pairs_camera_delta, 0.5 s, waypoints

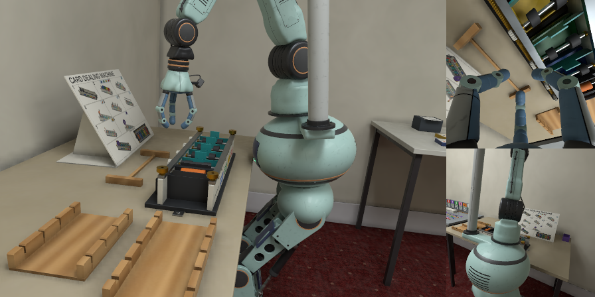R -143 -76 987, -11 96 27, 30 30 -91, 41, tips 0 -28 147, 25 14 147, -25 14 146. Base. Camera 368, 7 -96 -28

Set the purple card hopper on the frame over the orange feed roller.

position x=-5 y=-71 z=+186 rotation rx=-0.2 ry=+7.2 rz=+4.1 grip=+1 thumb thumb_x=+0 thumb_y=+0 thumb_z=+0 index index_x=+0 index_y=+0 index_z=+0 middle middle_x=+0 middle_y=+0 middle_z=+0 | base forward=+0 left=+0 turn_left=+0.0
